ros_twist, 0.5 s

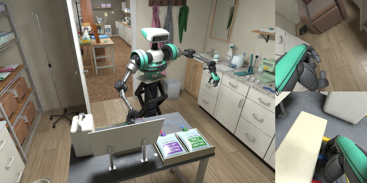R 418 -623 834, 35 2 -94, -45 -87 -18, 1, tips 16 35 106, 18 58 108, 6 45 62, -10 43 56, -22 42 51. L 446 402 1007, -17 3 -98, -97 17 18, 14, tips 18 -26 106, 17 -68 108, 6 -43 75, -10 -40 66, -22 -39 59. Base. Camera 1245 -1104 1754, -72 52 -46, 59 81 -2

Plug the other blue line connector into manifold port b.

right_twist: {linear: {x: 0.001, y: -0.001, z: -0.001}, angular: {x: 0.00, y: 0.00, z: 0.00}}
right_gripper: {position: 0.004}
right_thumb: {thumb_x: -0.008, thumb_y: -0.046, thumb_z: 0.028}
right_index: {index_x: -0.010, index_y: 0.045, index_z: 0.031}
right_middle: {middle_x: 0.000, middle_y: 0.000, middle_z: 0.000}
right_ring: {ring_x: 0.000, ring_y: 0.000, ring_z: 0.000}
right_little: {little_x: 0.000, little_y: 0.000, little_z: 0.000}
left_twist: {linear: {x: 0.000, y: 0.000, z: 0.000}, angular: {x: 0.00, y: 0.00, z: 0.00}}
left_gripper: {position: 0.014}
left_thumb: {thumb_x: 0.000, thumb_y: 0.000, thumb_z: 0.000}
left_index: {index_x: 0.000, index_y: 0.000, index_z: 0.000}
left_middle: {middle_x: 0.000, middle_y: 0.000, middle_z: 0.000}
left_ring: {ring_x: 0.000, ring_y: 0.000, ring_z: 0.000}
left_little: {little_x: 0.000, little_y: 0.000, little_z: 0.000}
cmd_vel: {linear: {x: 0.000, y: 0.000}, angular: {z: -0.002}}
